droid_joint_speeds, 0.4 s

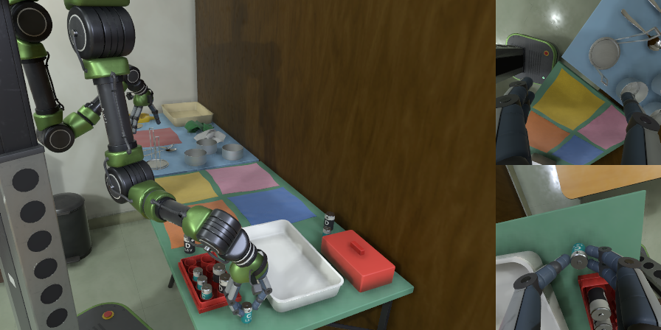R joints 91 3 93 35 -77 117, 131 -661 846, -1 0 -100, -86 50 0, 22, tips 0 -20 146, 12 19 147, -12 19 147. L joints -6 -2 131 -10 -90 -168, 462 202 1026, 0 0 -100, 98 17 0, 126, tips 0 75 145, 12 -74 147, -12 -74 147. Torso joints 698. Base. Camera -408 -1111 1523, 70 60 -40, 66 -75 3

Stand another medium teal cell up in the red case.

[0.00, 0.00, 0.00, 0.00, 0.00, 0.00, 0.99, 0.000, 0.025, -0.012, 0.000, -0.020, -0.008, 0.000, -0.017, -0.007, 0.00, 0.00, 0.00, 0.00, 0.00, 0.00, 0.00, 0.000, 0.000, 0.000, 0.000, 0.000, 0.000, 0.000, 0.000, 0.000, 0.000, 0.000, 0.000, 0.000]
